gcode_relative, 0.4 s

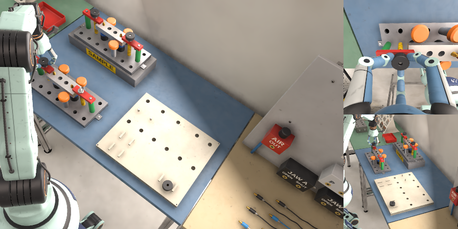R 373 384 125, 0 0 -100, -50 -86 0, 32, tips 0 -25 146, 20 11 146, -21 12 146. Base. Camera -61 -377 1149, 48 18 -86, 57 -81 16

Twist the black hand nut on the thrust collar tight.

G91 G1 X0.0 Y0.0 Z0.0 A0.0 B0.0 C0.0 S43.1
M100 (thumb) 0.0 -25.0 9.4
M100 (index) 30.5 14.2 15.1
M100 (middle) -29.3 16.8 14.5
